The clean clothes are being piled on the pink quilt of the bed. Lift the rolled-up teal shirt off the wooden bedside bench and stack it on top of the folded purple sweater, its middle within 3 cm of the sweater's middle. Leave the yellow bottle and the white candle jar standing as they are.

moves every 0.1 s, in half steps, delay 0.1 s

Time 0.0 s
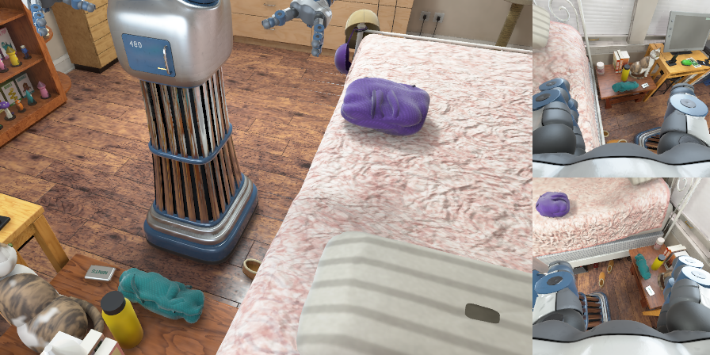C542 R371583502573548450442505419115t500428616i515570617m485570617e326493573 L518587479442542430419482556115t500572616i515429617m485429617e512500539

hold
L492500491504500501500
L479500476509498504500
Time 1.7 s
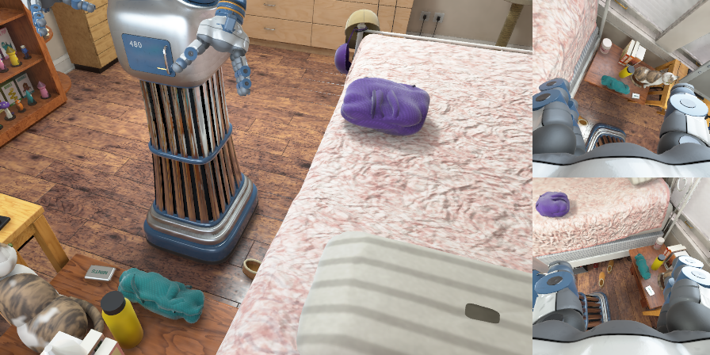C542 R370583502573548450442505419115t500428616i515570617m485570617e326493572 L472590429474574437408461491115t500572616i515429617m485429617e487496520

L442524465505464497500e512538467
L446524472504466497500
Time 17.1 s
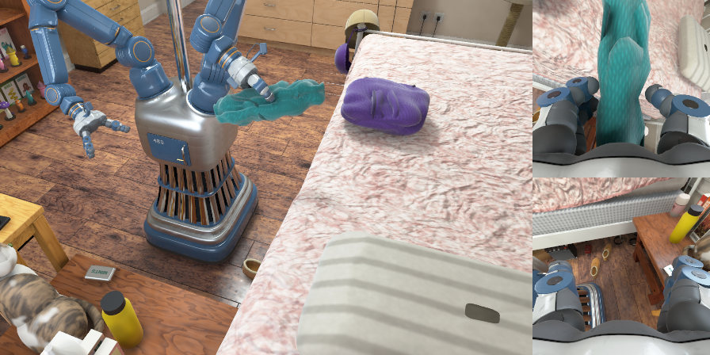C542 R371683502573548451442505419115t500428616i515570617m485570617e326593572 L504619463571556458501439421056t500541615i515465618m485459617e482574560

L591464549500474500500
L591468549500474500500
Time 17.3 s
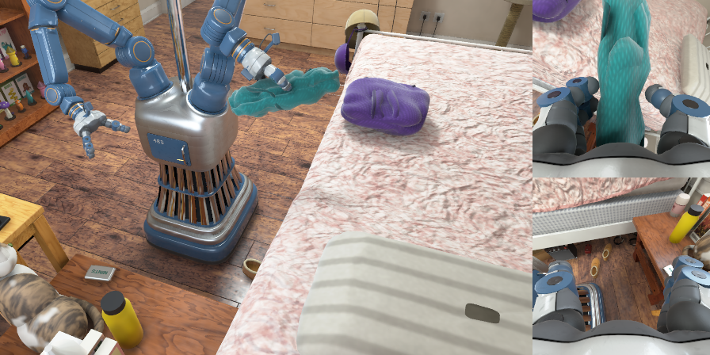C542 R370683502573548451442505419115t500428616i515570617m485570617e326593572 L514615468575555464507439421056t500541615i515465618m485459617e482574564

L591474549500474500500
L594478551500472502500
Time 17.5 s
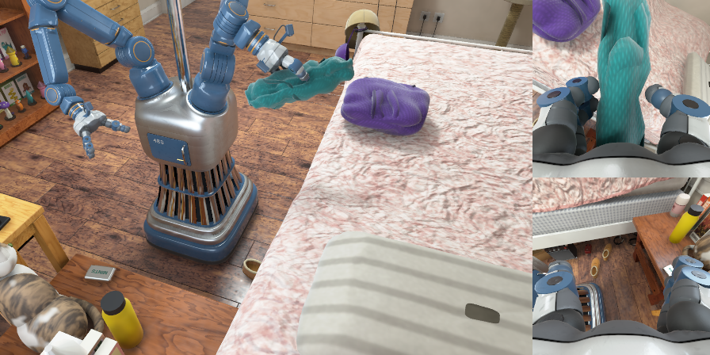C542 R371683502573548451442505419115t500428616i515570617m485570617e326593572 L524612473578556472515439422056t500541615i515465617m485459617e482574566

L596480550501472504500
L596484550502472508500
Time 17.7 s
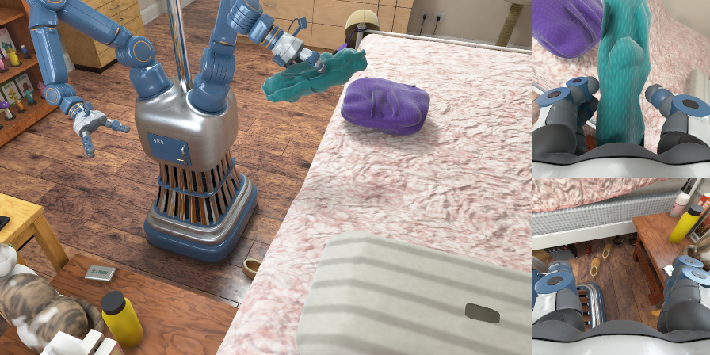C542 R370683502573548451442505419115t500428616i515570617m485570617e326593572 L534609479580556480524439424056t500541615i515465617m485459617e482574567

L594490551502474510500
L594496551502474512500
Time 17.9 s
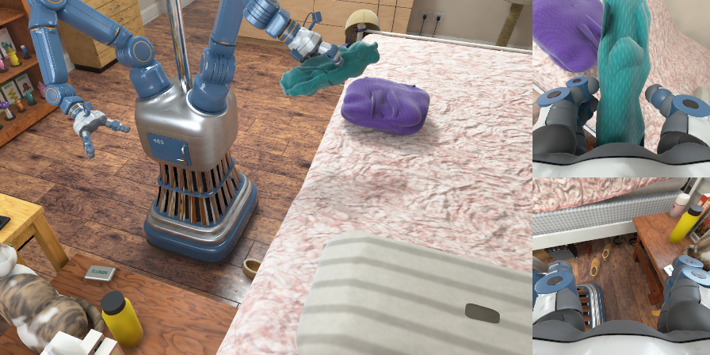C542 R370683502573548450442505419115t500428616i515570617m485570617e326593572 L545608485580559489534441427056t500541615i515465617m486459617e483574566

L596500550500474512500i504523490m496513497
L595506548498474513500
